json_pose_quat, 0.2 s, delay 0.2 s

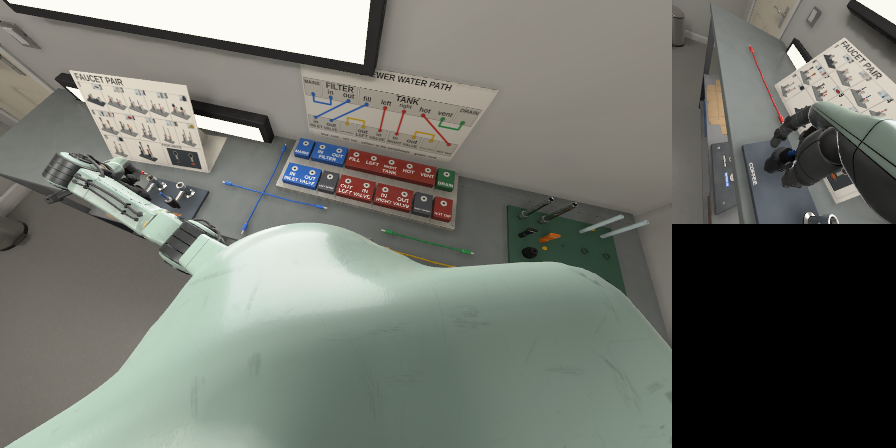R 707 486 990, 0 0 -100, 98 18 0, 13, tips -2 34 149, 41 78 150, 8 53 87, -13 49 78. Base. Camera 86 -20 1641, 38 -14 -91, -34 -94 0
{"arm": {"position": [0.707, 0.486, 0.990], "rotation": [0.000, 0.641, 0.768, 0.001], "gripper": 0.013, "thumb": [-0.002, 0.034, 0.149], "index": [0.041, 0.078, 0.150], "middle": [0.008, 0.053, 0.087], "ring": [-0.013, 0.049, 0.078]}, "base": [0.000, 0.000, 0.000]}

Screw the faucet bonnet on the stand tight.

{"arm": {"gripper": 0.000, "thumb": [0.005, 0.045, 0.149], "index": [0.036, 0.068, 0.149], "ring": [-0.013, 0.049, 0.077]}}
